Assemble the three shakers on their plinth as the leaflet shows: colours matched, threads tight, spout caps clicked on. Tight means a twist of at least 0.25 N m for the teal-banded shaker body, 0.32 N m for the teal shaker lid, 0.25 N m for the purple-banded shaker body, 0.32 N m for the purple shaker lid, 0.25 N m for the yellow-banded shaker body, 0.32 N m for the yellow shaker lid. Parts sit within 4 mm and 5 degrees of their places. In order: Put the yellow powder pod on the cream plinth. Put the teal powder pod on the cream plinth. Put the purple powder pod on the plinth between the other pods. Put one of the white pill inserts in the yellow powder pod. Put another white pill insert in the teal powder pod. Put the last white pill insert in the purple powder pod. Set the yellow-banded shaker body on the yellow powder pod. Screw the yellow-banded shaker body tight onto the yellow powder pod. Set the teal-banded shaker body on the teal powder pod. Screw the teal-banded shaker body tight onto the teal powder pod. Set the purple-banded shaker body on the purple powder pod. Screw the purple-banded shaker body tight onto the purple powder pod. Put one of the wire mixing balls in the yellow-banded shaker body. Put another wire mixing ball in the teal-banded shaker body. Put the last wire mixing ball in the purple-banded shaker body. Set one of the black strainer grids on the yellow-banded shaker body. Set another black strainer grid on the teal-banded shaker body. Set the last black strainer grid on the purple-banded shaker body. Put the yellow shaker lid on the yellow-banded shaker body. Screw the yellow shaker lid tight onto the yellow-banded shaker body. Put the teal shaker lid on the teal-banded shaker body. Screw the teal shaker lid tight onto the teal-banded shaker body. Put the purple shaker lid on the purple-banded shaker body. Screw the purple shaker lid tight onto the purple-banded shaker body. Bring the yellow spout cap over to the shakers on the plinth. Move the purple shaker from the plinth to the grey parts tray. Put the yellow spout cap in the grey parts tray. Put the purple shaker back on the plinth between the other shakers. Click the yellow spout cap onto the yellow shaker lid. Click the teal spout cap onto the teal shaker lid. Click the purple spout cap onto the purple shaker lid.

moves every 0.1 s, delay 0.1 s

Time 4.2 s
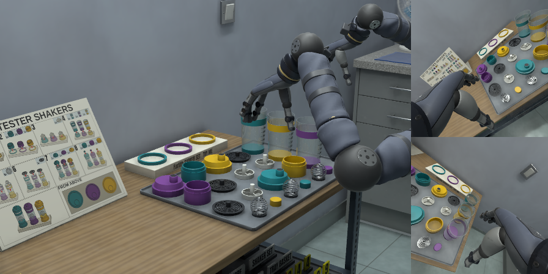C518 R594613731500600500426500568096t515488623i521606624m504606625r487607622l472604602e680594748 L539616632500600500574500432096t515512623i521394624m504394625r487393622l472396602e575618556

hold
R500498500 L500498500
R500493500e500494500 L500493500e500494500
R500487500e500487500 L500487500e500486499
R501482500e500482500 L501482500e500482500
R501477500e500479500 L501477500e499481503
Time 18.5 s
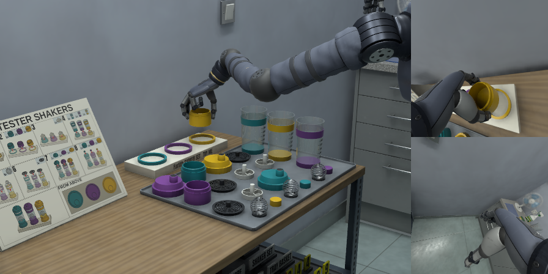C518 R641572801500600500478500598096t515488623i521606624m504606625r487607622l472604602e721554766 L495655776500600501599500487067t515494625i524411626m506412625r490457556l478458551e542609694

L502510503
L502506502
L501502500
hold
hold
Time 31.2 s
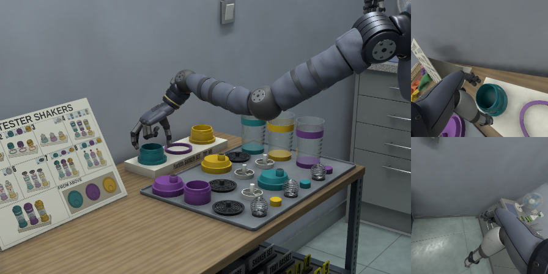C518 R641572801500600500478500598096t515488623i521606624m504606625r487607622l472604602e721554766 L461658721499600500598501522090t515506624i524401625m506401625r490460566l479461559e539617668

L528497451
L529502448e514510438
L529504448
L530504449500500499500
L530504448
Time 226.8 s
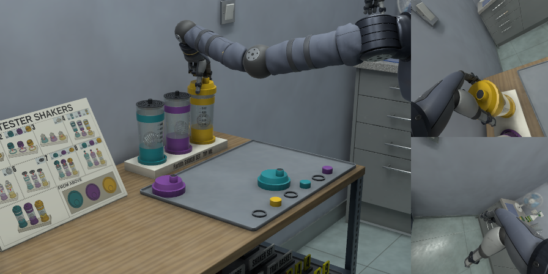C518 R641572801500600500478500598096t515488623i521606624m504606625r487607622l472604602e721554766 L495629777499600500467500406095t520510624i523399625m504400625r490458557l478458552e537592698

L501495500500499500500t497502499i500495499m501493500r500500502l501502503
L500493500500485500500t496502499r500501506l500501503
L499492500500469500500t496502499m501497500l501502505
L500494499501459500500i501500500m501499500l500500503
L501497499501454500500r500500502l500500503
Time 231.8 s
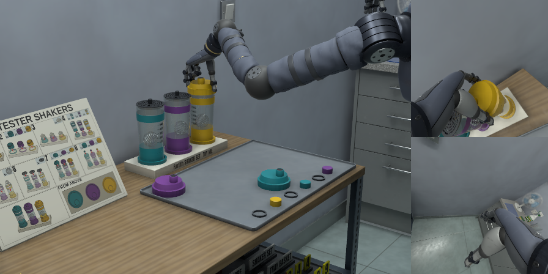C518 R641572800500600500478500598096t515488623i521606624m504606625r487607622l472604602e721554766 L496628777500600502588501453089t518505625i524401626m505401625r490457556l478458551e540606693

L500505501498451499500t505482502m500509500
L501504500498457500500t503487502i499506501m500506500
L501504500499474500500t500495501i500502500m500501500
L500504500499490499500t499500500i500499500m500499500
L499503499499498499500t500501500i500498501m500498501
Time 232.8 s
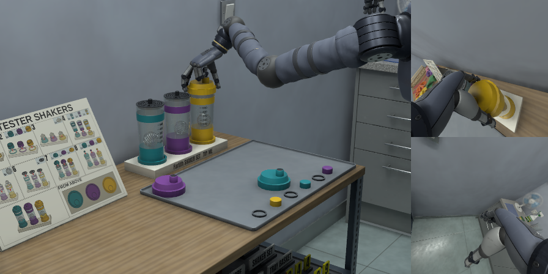C518 R641572801500600500478500598096t515488623i521606624m504606625r487607622l472604602e721554766 L496629777500600500598500521096t519510624i524397625m505396626r490457556l478458551e547602708

hold
hold
Lt501499500
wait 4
Lt499500500
hold
hold
hold
L500499500
hold
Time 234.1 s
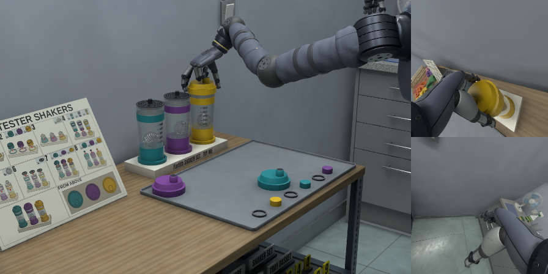C518 R641572801500600500478500598096t515488623i521606624m504606625r487607622l472604602e721554766 L496629777500600500598500521096t519509624i524396625m505396626r490457556l478458551e548602708

hold
hold
hold
hold
hold
hold
hold
hold
hold
hold
hold
hold
hold
hold
hold
Lt501500500
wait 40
Lt498499500i500501500m501499499r500501502l500501502
L500500499t495492501i500506501m501508500r500503510l501503509
L500501499m501504500
Lt497498500i500506500m501505500
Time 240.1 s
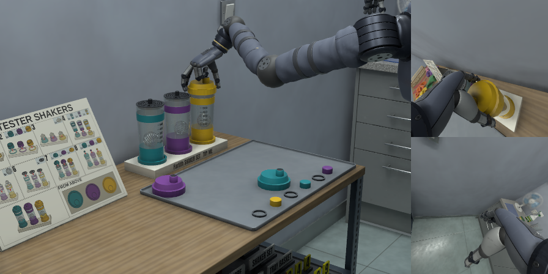C518 R641572801500600500478500598096t515488623i521606624m504606625r487607622l472604602e721554766 L496629777500600500598500521092t517507624i524399625m506399626r490460561l478461556e547602708

L500502500t499495501i500502501m501501500
Lt500489502i499504501m500505500r500499501l501500498
Lt501481503i499507502m500507501r500499498
Lt501481502m500508500
Lt502481502i499508501r500500497l501500497
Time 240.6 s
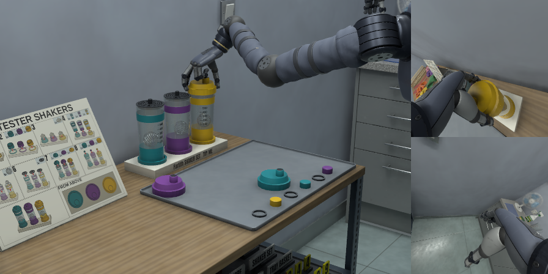C518 R641572801500600500478500598096t515488623i521606624m504606625r487607622l472604602e721554766 L496629777500600500598500521090t516505625i524400626m506400626r490459562l479461558e548602708

L499503500500499499500m500508500
L499503500499493499500r500500497
L499504500499487500500t501487501i499506501m500506500l500500499
L499504500500490500500t501496501i500502501m500502500r500500501l500500501
Lt500501500i500499500m500499500
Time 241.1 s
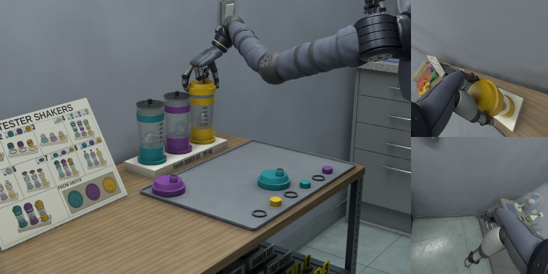C518 R641572801500600500478500598096t515488623i521606624m504606625r487607622l472604602e721554766 L496629777500600500595500531090t515505624i524400625m506400625r490460559l479461555e549599712

Lt501502500i500498500m500498500
Lt501502500i500498500m500497500
L500502500500499500500t501503499i500496499m500495500
L500502500t500504499r500500502l500500502
Lt500504499r500499504
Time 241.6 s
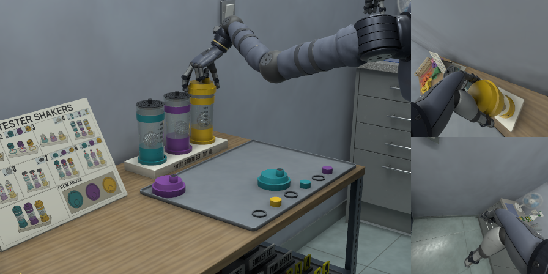C518 R641572801500600500478500598096t515488623i521606624m504606625r487607622l472604602e721554766 L495629777500600500594499533096t516510624i524396625m506395625r490460560l479461556e549599712

Lt499502500r500499505
Lr500499506l500500502
Lr500500505
Lr499500506
Lr499500506
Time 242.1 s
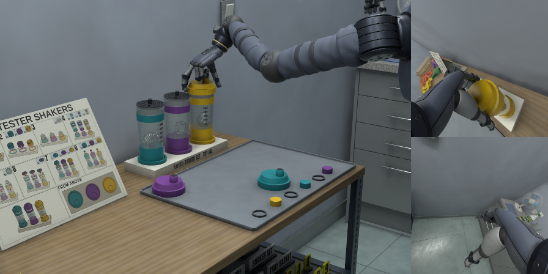C518 R641572800500600500478500598096t515488623i521606624m504606625r487607622l472604602e721554766 L496629777500600500594500533096t515512623i524395624m506394625r490459564l478461559e549599712

Lr500500506
Lr500500506l501500500
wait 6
Lr500499505
hold
hold
Lr500499504
hold
hold
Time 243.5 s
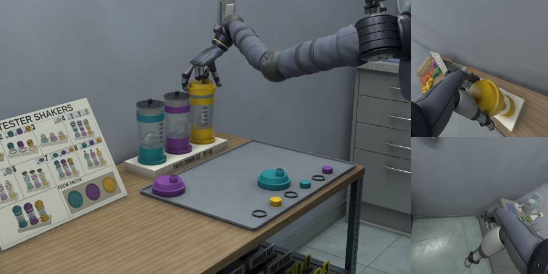C518 R642572800500600500478500598096t515488623i521606624m504606625r487607622l472604602e721554766 L496628777500600500594500533096t515512623i524395624m506394625r490460566l479461559e550599712

hold
hold
hold
hold
Lr500500503
hold
hold
hold
Lr500499503
hold
hold
hold
Lr500499504
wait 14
L499505500
Lr499499504
hold
Lr499500503
hold
L498504500
L498499500
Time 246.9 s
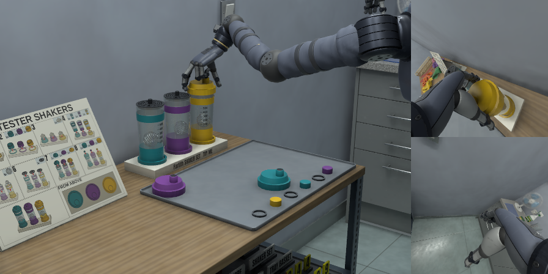C518 R641572801500600500478500598096t515488623i521606624m504606625r487607622l472604602e721554766 L496628777500600500594500533096t515512623i524395624m506394625r489460566l479461559e549599712

L498491499
L498481489500504500500r501499502
L497473476500508500500r501500499
L496479459500513500500r500500498e473512453
L496488447500518500500r500500498
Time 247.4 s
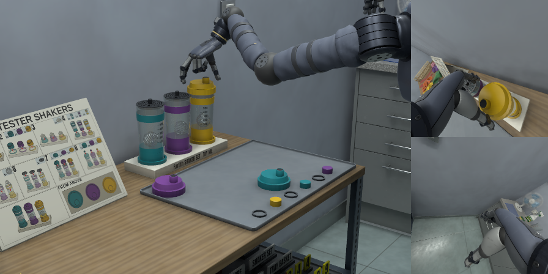C518 R641572801500600500478500598096t515488623i521606624m504606625r487607622l472604602e721554766 L494619767500600500597500522096t515512623i524395624m506394625r490460568l479461559e542601701

L498496441500522499500r500500498
L502499442500523499500
L507502449500521499500e483497424
L511504456500519499500e492498434
L514509460500519499500e509519449
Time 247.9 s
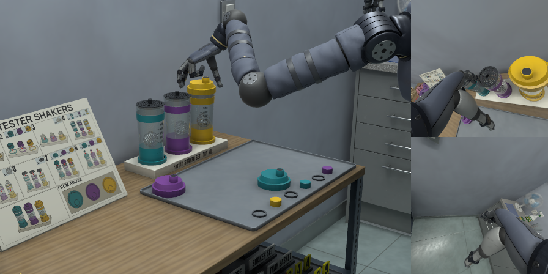C518 R641572801500600500478500598096t515488623i521606624m504606625r487607622l472604602e721554766 L497620736500600500598500479096t515512623i524395624m506394625r490460566l479461559e532605661

L517521459499520499500e524539455
L520531457499520500500e532541452
L524535458500520500500
L527534461500520500500
L531534464499520500500
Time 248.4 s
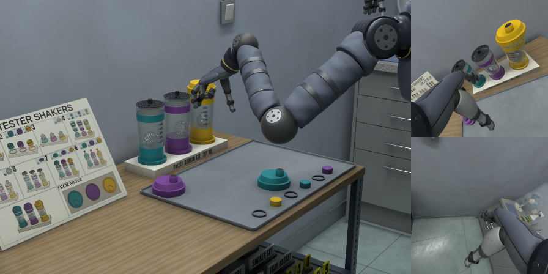C518 R641572801500600500478500598096t515488623i521606624m504606625r487607622l472604602e721554766 L508634716500600501585500447096t515512623i524395624m506394625r490460566l479461559e550624635

L535533467499520500500
L538533471500520499500
L540533474500519499500
L542532476500518499500
L544531478500518500500e547497468
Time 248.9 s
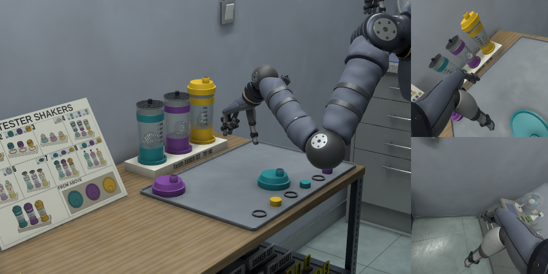C518 R641572801500600500478500598096t515488623i521606624m504606625r487607622l472604602e721554766 L529652701500600500560500420096t515512623i524395624m506394625r490460566l479461559e575629612

L545529481500518500500e545494472
L541526484500515499500
L530518490500511499500
L518511494500507500500
L508505498
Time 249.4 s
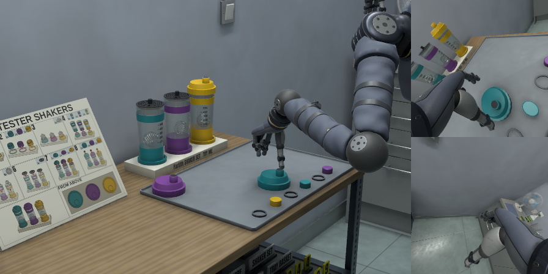C518 R641572801500600500478500598096t515488623i521606624m504606625r487607622l472604602e721554766 L548664693500600500539500408096t515512623i524395624m506394625r490460566l479461559e592625601

hold
hold
L502503499500500499500
L504508498
L503520498
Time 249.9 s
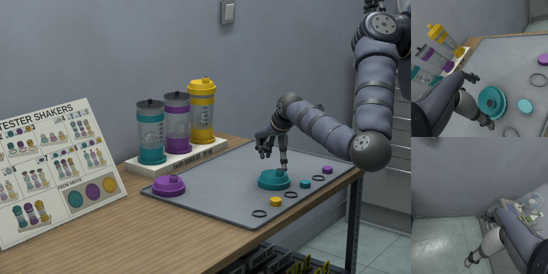C518 R641572801500600500478500598096t515488623i521606624m504606625r487607622l472604602e721554766 L549666693501600500538500408096t515512623i524395624m506394625r490460566l479461559e594625600

L501530499
L500527500
L501518500
L500511500
L500506500t500495501i500507501m500505500
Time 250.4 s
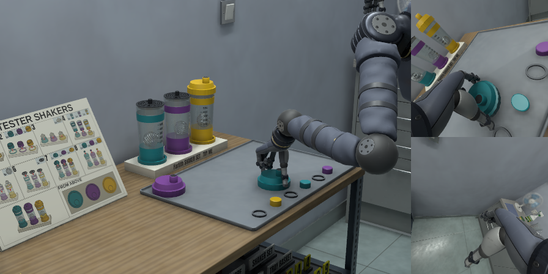C518 R641572801500600500478500598096t515488623i521606624m504606625r487607622l472604602e721554766 L549677693501600500538500408096t515512623i524395624m506394625r490460566l479461559e597627601

L500504500t500494501i500509501m500511500
L500503500t500493501m500505500
L500502500t500499501i500501500
Lt500484505i499507502m500505501r500500499l500500499
Lt501470505i499515502m500514500r500500497l500500498
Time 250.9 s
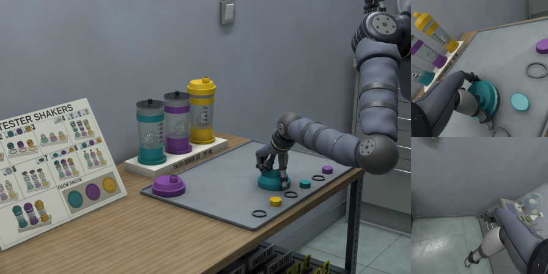C518 R641572801500600500478500598096t515488623i521606624m504606625r487607622l472604602e721554766 L549679693500600500538500408094t515509624i524400625m506400625r490460566l479461559e597627602

Lt501460502i498522502m500520499l501500497
Lr500500497
Lt501463501m500520499r500500497l501499497
L500500500r500500497
L499495500r500500497l500500498
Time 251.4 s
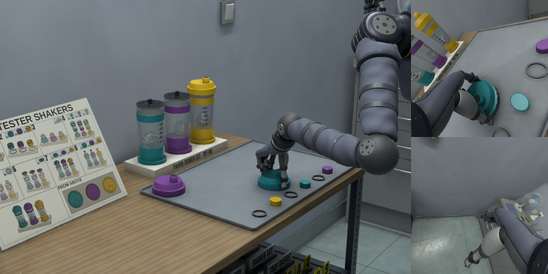C518 R641572801500600500478500598096t515488623i521606624m504606625r487607622l472604602e721554766 L550678693500600500538500408088t515505625i524402625m506401625r490460561l479460555e597627602

L497487501499499500500r500500497l500500498
L487477505499495500500
L475469510500491500500
L465465514500489500500i498521501r500499498l500499498
L458463516500487500500
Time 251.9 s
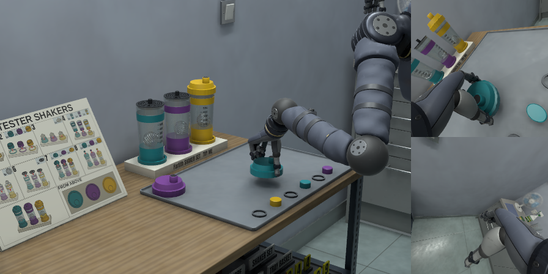C518 R641572801500600500478500598096t515488623i521606624m504606625r487607622l472604602e721554766 L540665697501600500548500413088t515505625i524402625m506401625r490460558l479460552e588629607

L456463516500485500500
L456462517499485501500t500464501r499499499l500499499
L456462517499485501500
L456462517500485500500
L456462516500485500500r500498499
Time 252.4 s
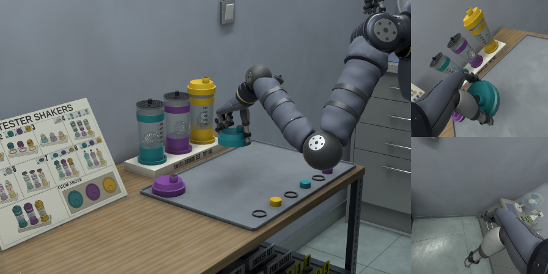C518 R641572801500600500478500598096t515488623i521606624m504606625r487607622l472604602e721554766 L515645706501600500571499430088t515505625i524402625m506401625r490459556l478458551e564630623

L456462516500486501500
L456462517500486501500
L456462517500485501500
L456463517500485501500
L455466517500485501500
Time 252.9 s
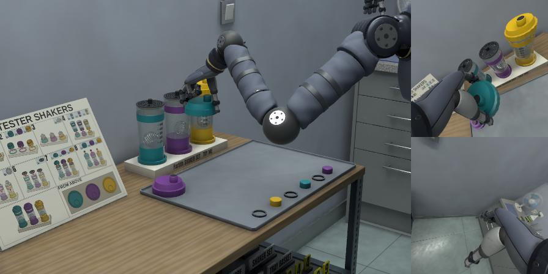C518 R641572801500600500478500598096t515488623i521606624m504606625r487607622l472604602e721554766 L491625715501600499588499452088t515505625i524402625m506401625r490457556l478458550e542617641

L452473519500484501500
L450482520500483500500
L453490518500484501500
L458495516500486501500
L464498514501488501500
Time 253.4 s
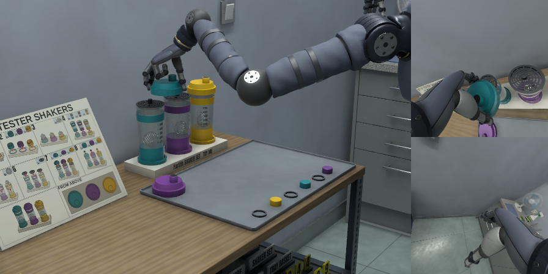C518 R641572801500600500478500598096t515488623i521606624m504606625r487607622l472604602e721554766 L465615724501600499598498480088t515505625i524402625m506401625r490457556l478458550e529597656

L471498511501490501500
L481499510500494501500
L491500507500498501500
hold
hold
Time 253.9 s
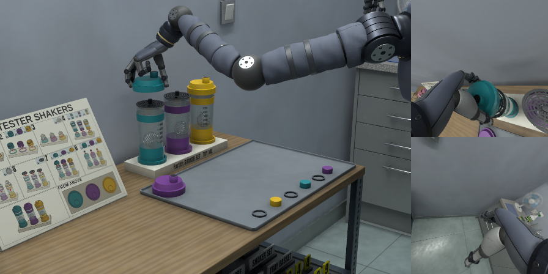C518 R641572801500600500478500598096t515488623i521606624m504606625r487607622l472604602e721554766 L456615728501600499600499491088t515505625i524402625m506401625r490457556l478458550e528593666

L502500500500500501500
hold
hold
L500506502502500499500
L500511502503500497500
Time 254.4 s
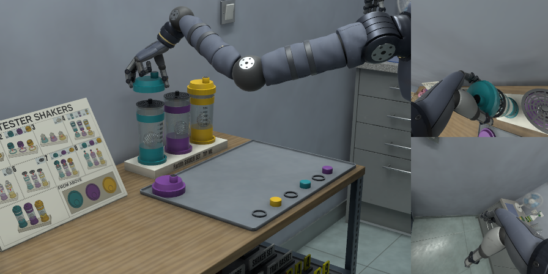C518 R641572801500600500478500598096t515488623i521606624m504606625r487607622l472604602e721554766 L456616728501600500600499491088t515505625i524402625m506401625r490457556l478458550e528594666

L499515501503500495500
L497516499503500494500
L497516498503500495500
L498514499502500497500
L500510499t501465502i498521502
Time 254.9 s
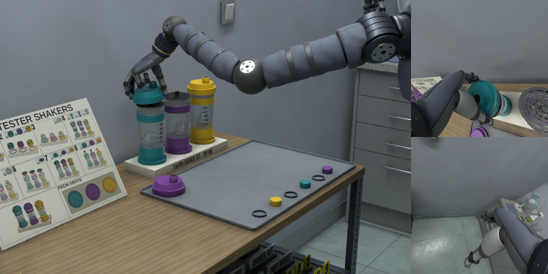C518 R641572801500600500478500598096t515488623i521606624m504606625r487607622l472604602e721554766 L455624728510599505599491491088t515505625i524402625m506401625r490457556l478458550e529596667

L501506500500499500500
L503502502500492500500
L504500503499485499500
L504500503498480499500
L504501503497478499500
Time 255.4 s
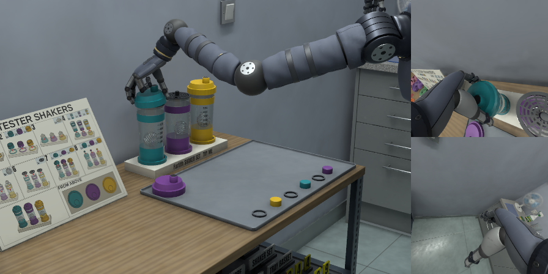C518 R641572801500600500478500598096t515488623i521606624m504606625r487607622l472604602e721554766 L456626729510599506599490510088t515506625i524403626m506402625r490457556l478458550e530597671

L503501502496477502500
L502501501495477504500
L502502500495477506500
L501502500496477506500
L499502500497478503500
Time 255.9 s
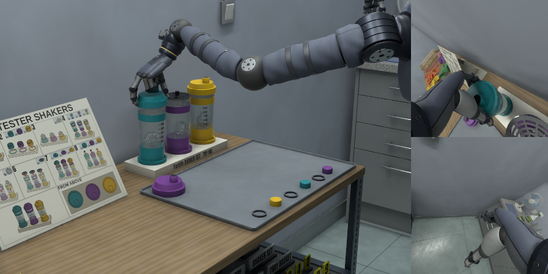C518 R641572801500600500478500598096t515488623i521606624m504606625r487607622l472604602e721554766 L457627729501600501585499552088t515506625i524403626m506402625r490457556l478458550e532596684

L497502499499480501500
L498501499500487500500
hold
hold
hold
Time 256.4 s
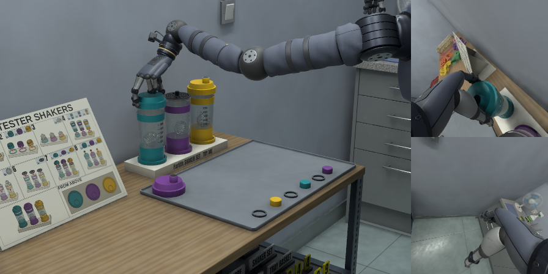C518 R641572801500600500478500598096t515488623i521606624m504606625r487607622l472604602e721554766 L456628729500600501573500568088t515506625i524403626m506402625r490457556l478458550e534592691

L502503499
L503506498500503500500
L502505498500517500500
L500505498500532500500
L499505498500543499500e491512446
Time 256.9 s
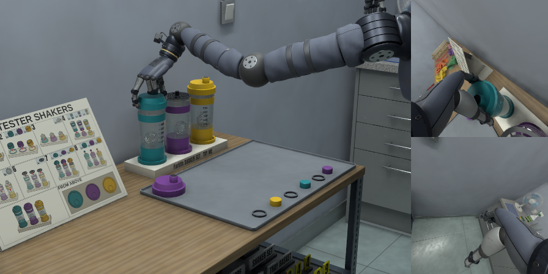C518 R642572801500600500478500598096t515488623i521606624m504606625r487607622l472604602e721554766 L457628729499600501591500541088t516506625i524403626m506402625r490457556l478458550e532598681

L499505498499549499500t499465502m501518500
L500505499499551499500
L500506500500551499500
L500506500500550500500
L500505499500548500500
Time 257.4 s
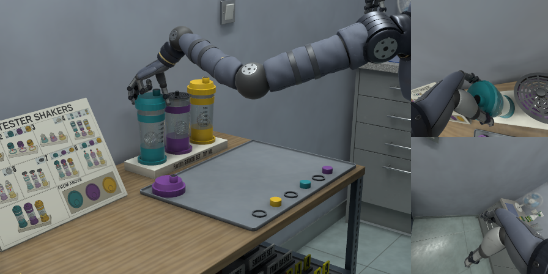C518 R642572801500600500478500598096t515488623i521606624m504606625r487607622l472604602e721554766 L457628728500600500591500459088t516506625i524403626m506402626r490457556l478458550e529597657

L499505499500547499500
L498505499500545499500
L498505499500540500500
L499506499500535500500t497465501
L499506499499531500500t498468502i499518501m500516499
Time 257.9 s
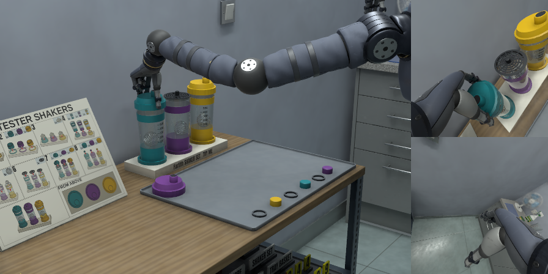C518 R641572801500600500478500598096t515488623i521606624m504606625r487607622l472604602e721554766 L457628728500600501537501407088t516506625i524403626m506402626r490457556l478458550e528593661

L499504500500521500500t499486502i499508501m500507500
L500502500500510499500t501501500i500499500m500500501
L499501499t501501500i500498500m500498500
Lt500502499i500497500m500497500
L500499499t499501500i499499501m500496500
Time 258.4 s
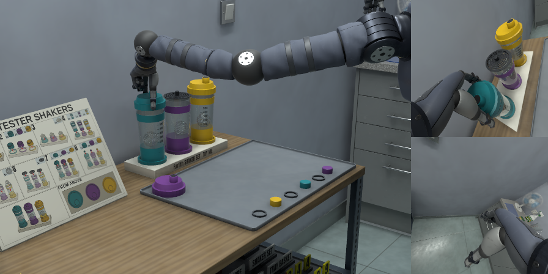C518 R641572801500600500478500598096t515488623i521606624m504606625r487607622l472604602e721554766 L457629728500600501518500402095t517509624i524399625m506400626r490457556l478458550e527590668

L501496500t499502500i499497500m500494500r500501502l500501501
L500493500500491500500t499502500i500496499r500502506l500502505
L500492499499478500500m500497499r500501505l500501504
L501493499500469500500t499501500i500497499r500501503l501501506e502512472
L501495500500462500500r500500502e506519483
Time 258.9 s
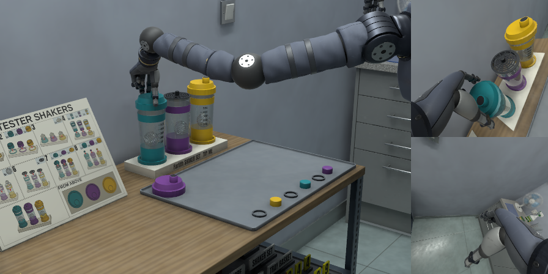C518 R641572801500600500478500598096t515488623i521606624m504606625r487607622l472604602e721554766 L457626728500600500545500411096t515511623i524396625m506394625r490459561l478460555e527593660

L500498500500456500500r500500502l501501504e506519492
L500500501500452500500r500500502l500500502
L500500501500450500500r500500502
L500500501500450500500r500500502l500500501
L500500501500450500500r500500502
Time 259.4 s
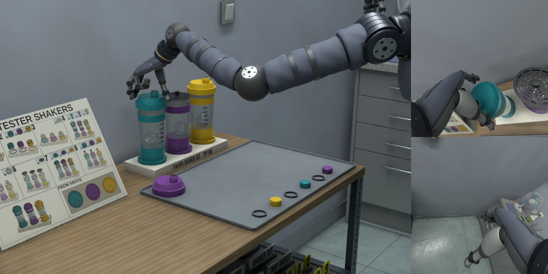C518 R641572801500600500478500598096t515488623i521606624m504606625r487607622l472604602e721554766 L457625728501600500598500478096t515512623i524394624m506394625r490459564l478461559e529599662

L500502500500449500500
L501504501499450500500r500501501
L501505501499453500500
L501506501499459500500t500494501i500504501m500505500
L501505501499475499500i500511501m500511500
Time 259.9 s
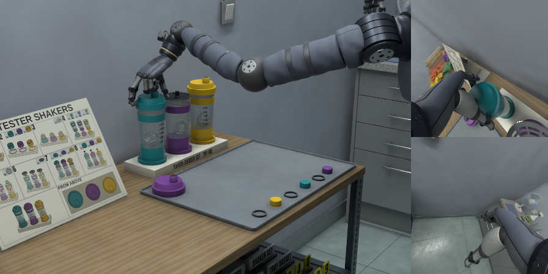C518 R641572801500600500478500598096t515488623i521606624m504606625r487607622l472604602e721554766 L456627728499600501579500562096t514512623i524395625m506395625r490460565l479461560e533596687

L502505501499491499500t501496501i500505501m500501500
L501506500t501491503i500499500m500500501r500500499l500500499
Ll500500498
Lt500488503i500501501m500504500r500500498
Ll501500498
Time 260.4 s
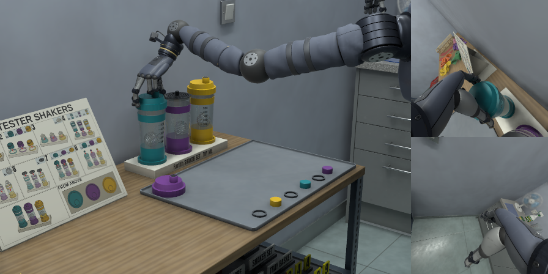C518 R641572801500600500478500598096t515488623i521606624m504606625r487607622l472604602e721554766 L457627728500600501573500568094t515508624i524399626m506400626r490459564l478461558e534594690

Lt500489502i500503501m500503500
L500506500500512500500t500489502m500503500
L499508500500529500500t500488502i500503500m500504500r500500499l500499499
L499509500499541499500t498487502i500504501m501505500
L499509500499547499500t498485502r500500499l500499499
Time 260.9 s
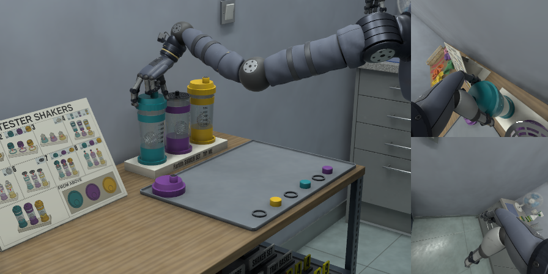C518 R642572801500600500478500598096t515488623i521606624m504606625r487607622l472604602e721554766 L457628728499600501593500538091t517507624i524401626m506401625r490459562l479460556e532600678

L499508500500550499500t497483502
L500508501500551499500t497482502i500504501m501505501l500500499
L500508501500551500500t497481502i500505501m501506500r500500499
L499508500500551500500t497480502i499506501m501507500
L499508500500550500500t496480502i499507501m500508500l500500499
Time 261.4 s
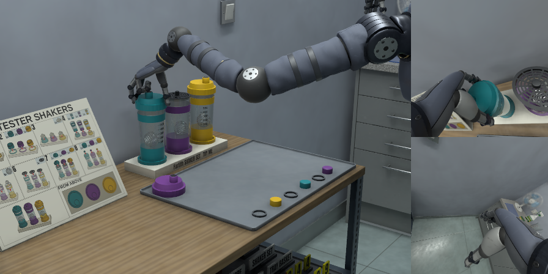C518 R642572800500600500478500598096t515488623i521606624m504606625r487607622l472604602e721554766 L457628728500600500580500440090t517506624i524401626m506401625r490458561l478460555e529599657

L499508500500547500500t496478502m500509501r500500499e496490500
L499508501500542499500e496488512
L498508500500536499500t496476502i500508502m501510501
L498508500501533500500r500500499l501499499
L499506501501524500500t498489502i500504501m500505500l500500499
